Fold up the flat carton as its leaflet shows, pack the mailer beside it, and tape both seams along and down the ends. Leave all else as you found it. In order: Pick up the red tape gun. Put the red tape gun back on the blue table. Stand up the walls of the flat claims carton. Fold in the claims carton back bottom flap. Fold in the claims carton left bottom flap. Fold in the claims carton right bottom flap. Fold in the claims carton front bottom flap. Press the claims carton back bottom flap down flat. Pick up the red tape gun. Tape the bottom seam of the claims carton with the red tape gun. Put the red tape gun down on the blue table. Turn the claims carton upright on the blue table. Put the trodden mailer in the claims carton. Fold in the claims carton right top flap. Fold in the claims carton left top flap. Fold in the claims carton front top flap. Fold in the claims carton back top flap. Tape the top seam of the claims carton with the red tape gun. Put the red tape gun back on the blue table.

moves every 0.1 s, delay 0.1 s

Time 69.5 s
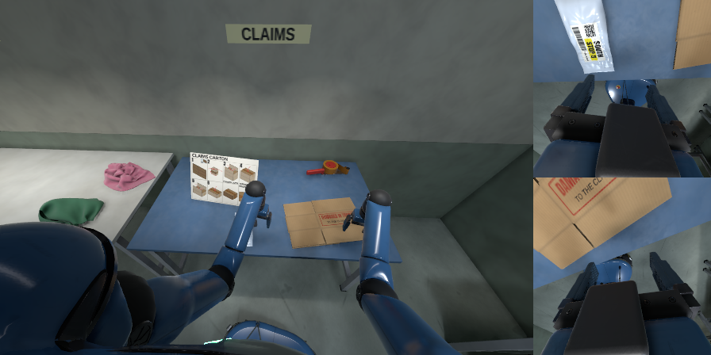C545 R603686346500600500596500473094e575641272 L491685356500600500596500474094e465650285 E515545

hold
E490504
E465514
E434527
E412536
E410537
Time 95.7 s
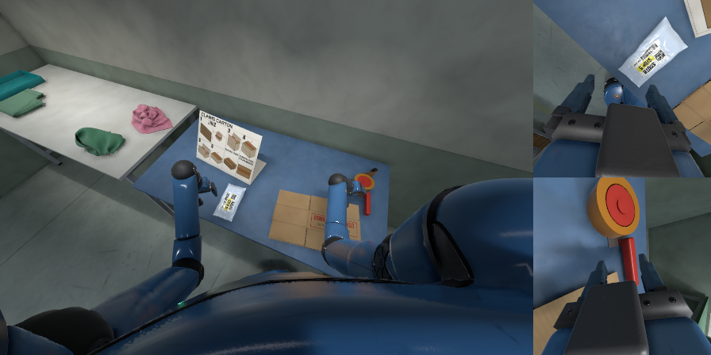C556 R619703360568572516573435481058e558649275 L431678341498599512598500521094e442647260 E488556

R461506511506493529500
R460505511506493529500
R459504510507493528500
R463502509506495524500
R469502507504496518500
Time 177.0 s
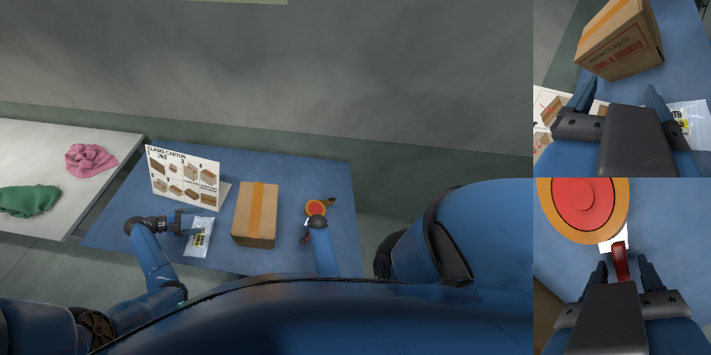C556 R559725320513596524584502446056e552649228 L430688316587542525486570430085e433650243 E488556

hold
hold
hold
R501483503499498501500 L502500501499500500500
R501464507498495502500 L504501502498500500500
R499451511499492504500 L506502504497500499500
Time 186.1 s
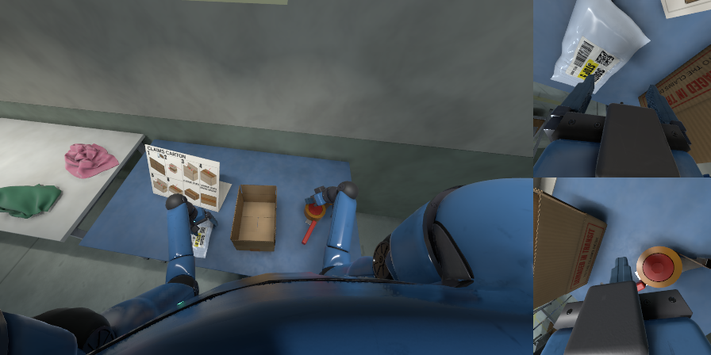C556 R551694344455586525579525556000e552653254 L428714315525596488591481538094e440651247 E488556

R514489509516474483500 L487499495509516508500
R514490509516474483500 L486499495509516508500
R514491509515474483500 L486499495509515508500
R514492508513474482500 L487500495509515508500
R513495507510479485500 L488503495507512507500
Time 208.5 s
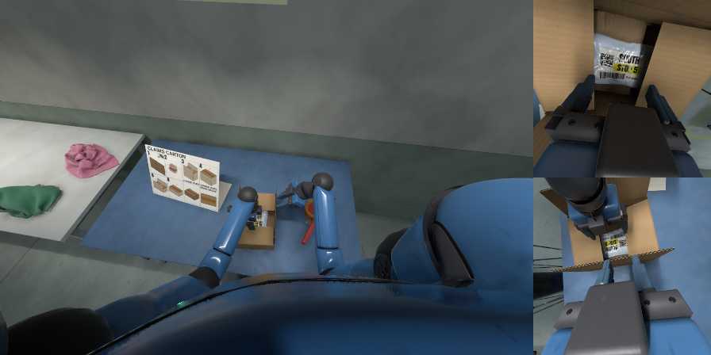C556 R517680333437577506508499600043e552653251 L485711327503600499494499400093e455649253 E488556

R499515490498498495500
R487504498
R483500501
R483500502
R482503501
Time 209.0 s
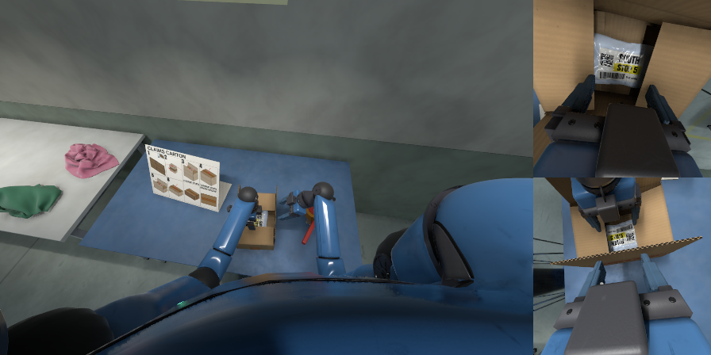C556 R516686327440580504506500600065e552652246 L485711327503600499494499400093e455649253 E488556

R481505501
R480509501
R479514501
R480519501
R483523501
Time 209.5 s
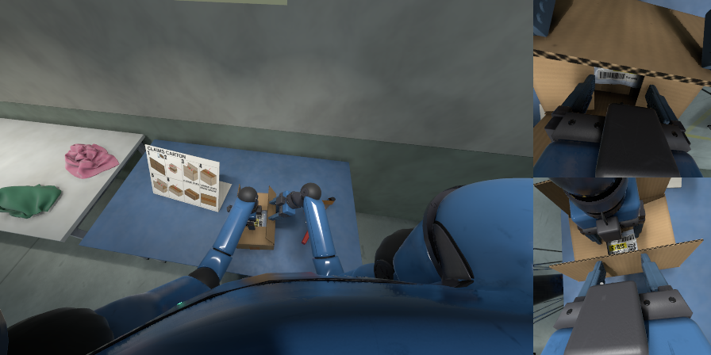C556 R506689328440580504506500600065e552653248 L485711327503600499494499400092e455649253 E488556

R489523500
R495521500
R499518499
R502517499
R503517499
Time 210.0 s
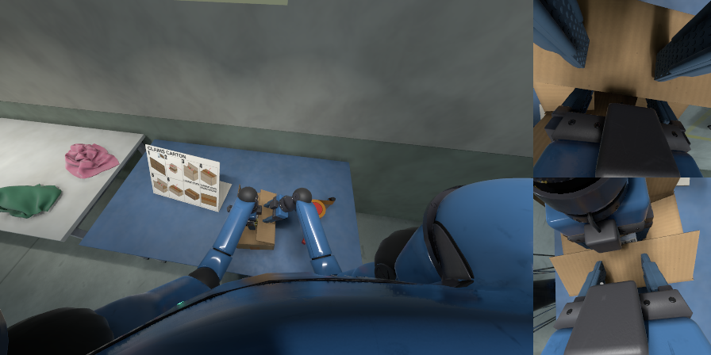C556 R500699329439579504506500600065e553653248 L485711327503600499494499400092e455649253 E488556

R503515499 L499499500500499500500
R503511499 L498484499501495499500
L497466498503489498492
L494454495505479496500
L491449492507469493480
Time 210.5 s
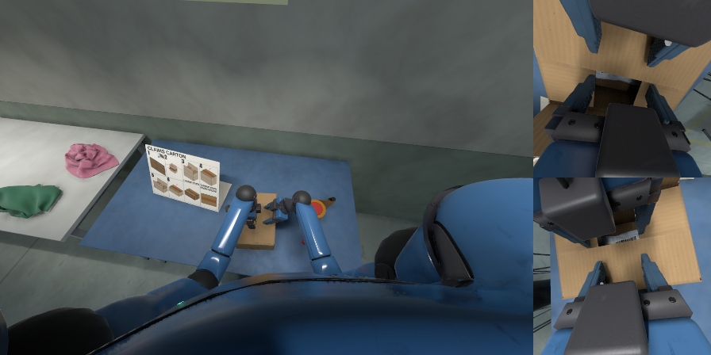C556 R500703328439579504506500600065e553653248 L485703326505600502502502400092e454650251 E488556

L489455489509463491500
L486466487509459490467
L484476485508458488500
L482484482508458487483
L478494477506459485500
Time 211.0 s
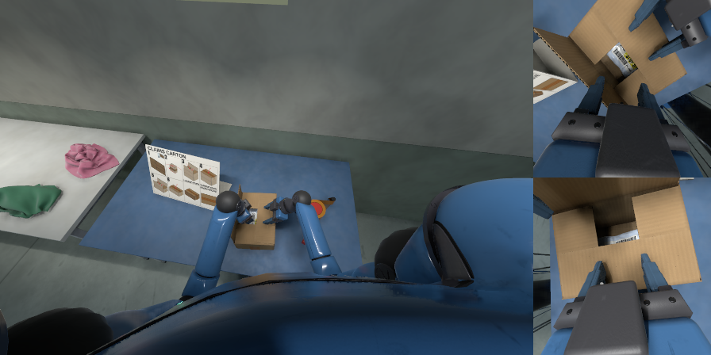C556 R500703329439579504506500600065e553653248 L478682320513596524567509426059e448653234 E488556

L477503474504461484500
L481511477501467485500
L489515484500475487500
L503510492500487493500
L514503498500496498500
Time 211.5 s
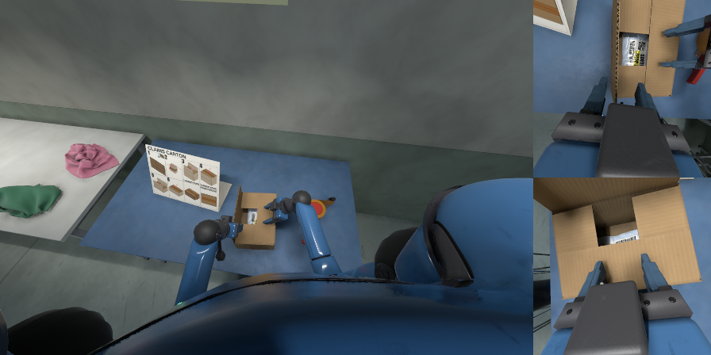C556 R500703329439579504506500600065e553653249 L468685308517590540598488484051e442650209 E488556

L517501500
L516502500500500501500
L516504500500500502500
L517506500500499502500
L519509500500499502500
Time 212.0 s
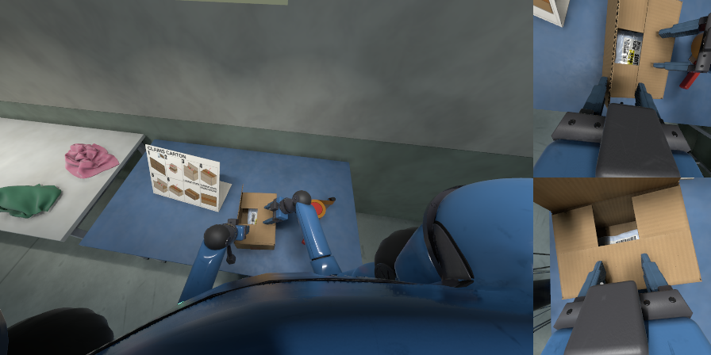C556 R500703329439579504506500600065e553653248 L475686307515590541599488489052e439650210 E488556

L520513500500499502500
L519516500500499502500
L517519500499499503500
L515521500499499503500
L513523500500499502500
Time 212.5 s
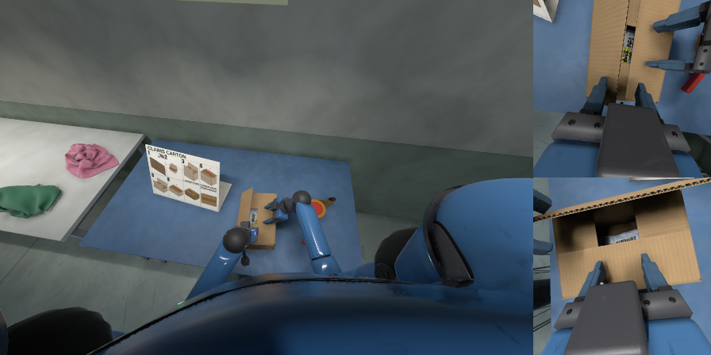C556 R500703329439579504506500600065e553653248 L484693307508591542600495492052e438651216 E488556

L509522500500499502500
L506521500499499502500
L503519500
L502517500500500501500
L501511500
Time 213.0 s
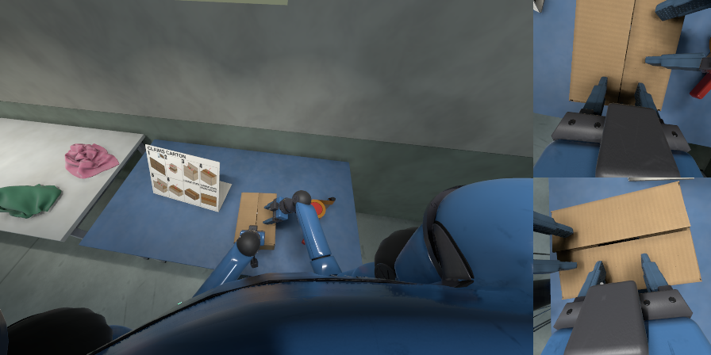C556 R500703329439579504506500600065e553653248 L489703307503591542600499494051e438652219 E488556

hold
hold
R509498499498509498500
R517493499496518497497
R523491500495525497500
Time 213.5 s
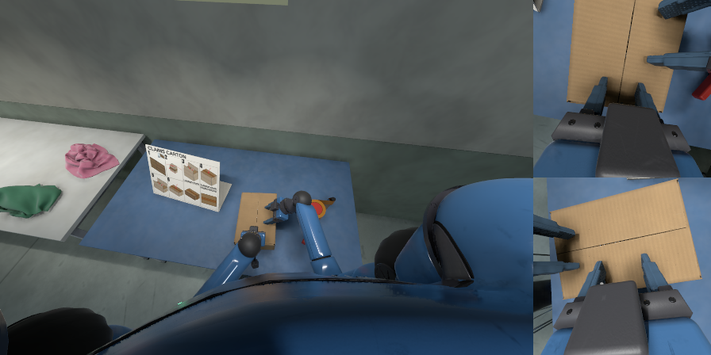C556 R502703328441580506512501599065e553652246 L489704307503590543600500494051e438652219 E488556

R527493499494530497496
R529496498493533497500
R530499498493533497497
R531501498493533496500
R531502498493533496500
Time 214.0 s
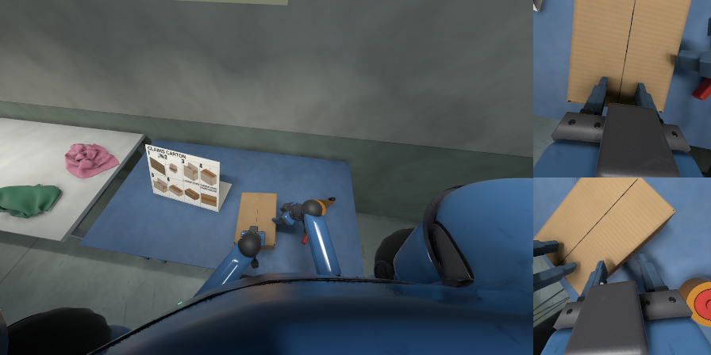C556 R517700327455585527564510576059e555650233 L489704307503590543600500494051e438652219 E488556

R532503497493533496500
R533504497494533496497
R533505496494533497500
R533506495493533497500
R533506494493533496500
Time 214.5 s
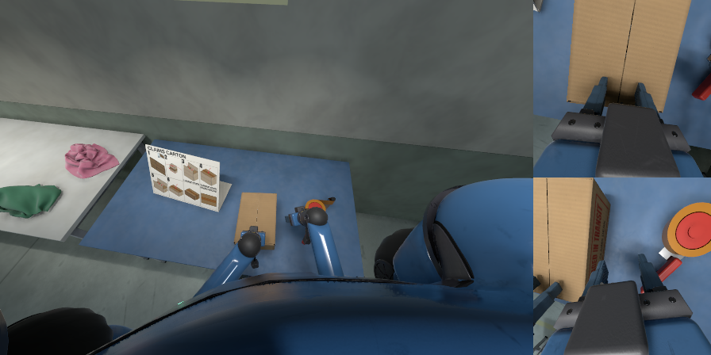C556 R535701325482591536597511522056e555648225 L489704307503590543600500494051e438652219 E488556

R533507494493533496500
R533508494493533496500
R532509494493531496500
R528512494495525497500
R523513495497516498500
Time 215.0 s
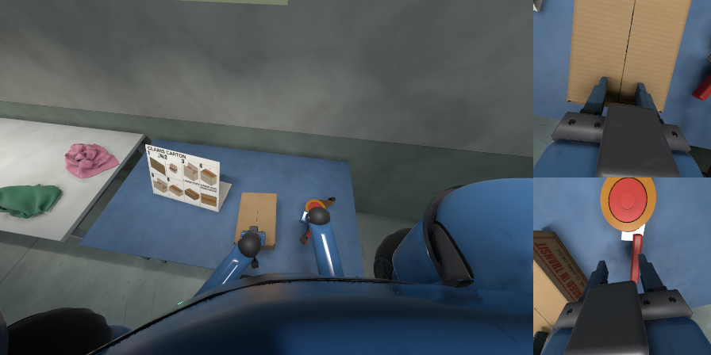C556 R553705321509596526591503459056e554649226 L489704307503590543600500494051e438652219 E488556

R513509497498508499500
R504503500
hold
hold
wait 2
R501501502
